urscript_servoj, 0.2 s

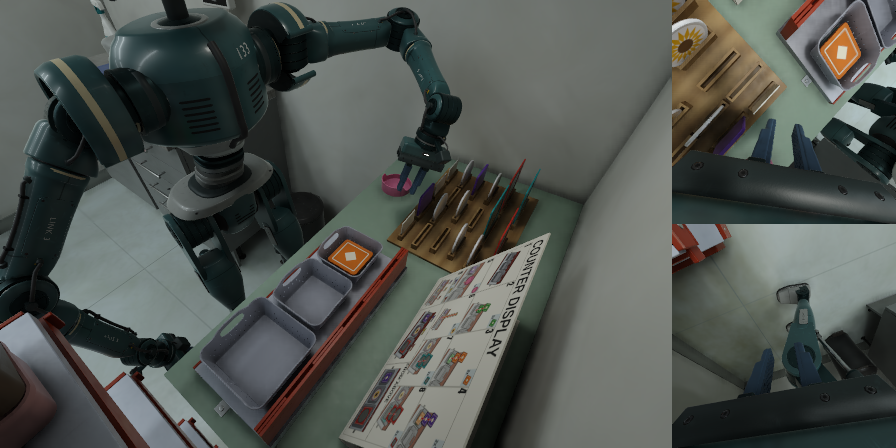R joints 17 51 -104 66 -28 12 -139, 114 -315 565, -7 41 -91, -100 2 8, 30. L joints 89 71 -106 108 -76 70 -20, 385 291 966, -12 -30 -95, -77 -58 28, 24. Torso joints 479. Base. Camera 715 -307 1509, -50 50 -71, 73 68 -3
servoj([0.2898, 0.8825, -1.8113, 1.1561, -0.4930, 0.2057, -2.4227]) # right
rq_move(186) # right
servoj([1.5591, 1.2321, -1.8521, 1.8800, -1.3271, 1.2215, -0.3450]) # left
rq_move(200) # left
set_torso([0.479])
set_base([0.000, 0.000, 0.0000])

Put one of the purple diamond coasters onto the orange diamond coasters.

servoj([1.5717, 1.2436, -1.8521, 1.8754, -1.4071, 1.2685, -0.4795]) # left
